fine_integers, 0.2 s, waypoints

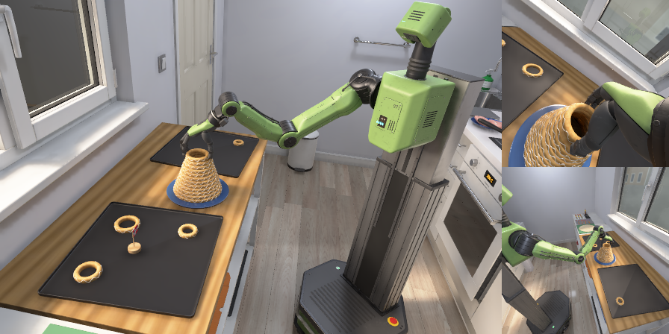R 656 -361 168, 2 2 -100, 80 -60 0, 80, tips 15 1 124, 21 95 125, 4 96 125, -13 92 121. Base. Camera 1092 673 758, -47 -73 -49, -86 51 7
65567,-36120,16785,-27971,-14007,-389,7984,1538,71,12418,2054,9490,12519,382,9620,12512,-1271,9152,12143,0,0,0

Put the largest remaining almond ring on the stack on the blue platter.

65535,-36007,16672,-28059,-13852,-342,6476,1539,328,12418,2054,9448,12516,382,9527,12557,-1274,9134,12143,1,0,1
